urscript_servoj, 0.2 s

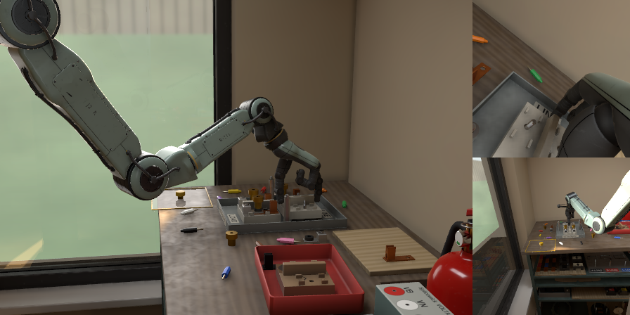R joints -24 29 86 -17 -82 26, 713 240 57, 0 0 -100, 100 -7 0, 53, tips 19 8 149, 20 104 150, 8 54 75, -13 52 67. Torso joints 640. Base. Camera 219 -1144 500, 22 95 -22, 97 -23 0
servoj([-0.4230, 0.5120, 1.4931, -0.2906, -1.4274, 0.4477])
rq_move(139)
set_thumb([0.019, 0.008, 0.149])
set_index([0.020, 0.104, 0.150])
set_middle([0.008, 0.054, 0.075])
set_ring([-0.013, 0.052, 0.067])
set_torso([0.640])
set_base([0.000, 0.000, 0.0000])

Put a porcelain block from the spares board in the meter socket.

servoj([-0.4228, 0.5032, 1.4914, -0.2913, -1.4152, 0.4511])
rq_move(172)
set_thumb([0.021, 0.033, 0.147])
set_index([0.022, 0.079, 0.148])
set_middle([0.008, 0.053, 0.076])
set_base([0.000, 0.000, 0.0005])
